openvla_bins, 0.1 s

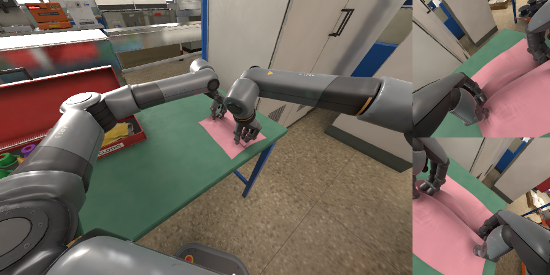R 135 10 545, -16 77 62, 82 -25 52, 12, tips 17 33 124, 25 62 125, 6 61 125, -13 41 66. L 50 -101 652, -15 77 62, -82 26 -51, 13, tips 17 -31 124, 25 -61 125, 6 -61 125, -13 -40 67. Base. Head 14 46. Camera 418, 0 -70 -72

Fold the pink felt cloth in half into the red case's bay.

129 128 129 130 130 126 18 128 129 128 128 128 128 128 128 128 128 128 128 128 128 129 130 130 126 23 128 129 128 128 128 128 128 129 128 128 128 128 128 128 128 128 128
